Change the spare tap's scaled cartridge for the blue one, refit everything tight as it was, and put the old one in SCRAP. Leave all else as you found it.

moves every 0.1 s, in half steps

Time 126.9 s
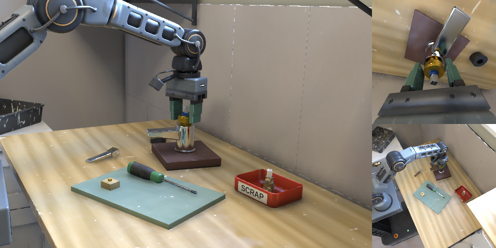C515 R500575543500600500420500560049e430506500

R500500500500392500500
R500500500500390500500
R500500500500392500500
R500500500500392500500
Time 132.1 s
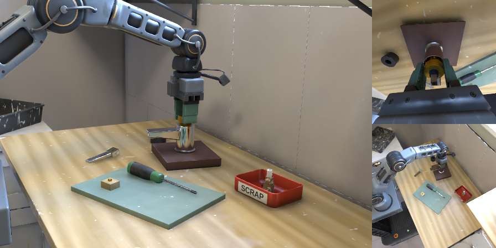C515 R501575543500600500531500405039e430506500

R500500500500608500500
R500500500500610500500
R500500500500610500500
R500500500500608500500
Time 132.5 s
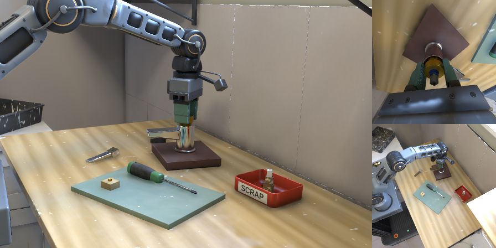C515 R501575543500600500451500413039e430506500

R500500500500608500500
R500500500500610500500
R500500500500610500500
R500500500500608500500
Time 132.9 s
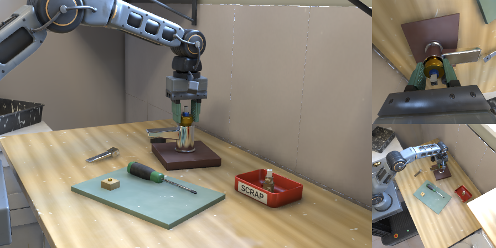C515 R501575543500600500402500478039e430506500

R500500500500608500500
R500500500500608500500
R500500500500610500500
R500500500500602500510
